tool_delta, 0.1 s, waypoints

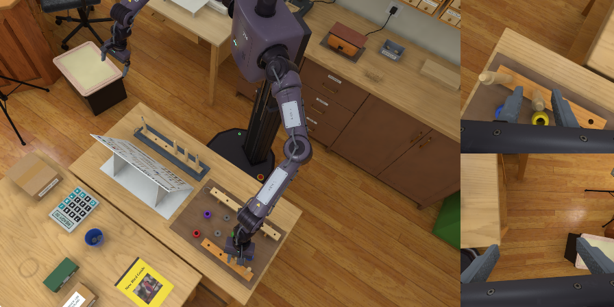R -438 1214 1083, -33 94 -10, -83 -24 51, 110. L 142 1357 234, -7 93 -35, -98 1 22, 40. Base. Camera 2326, 8 88 47, 100 -9 0

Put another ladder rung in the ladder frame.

R500500500501500500500 L500501500500500500460 B500500500
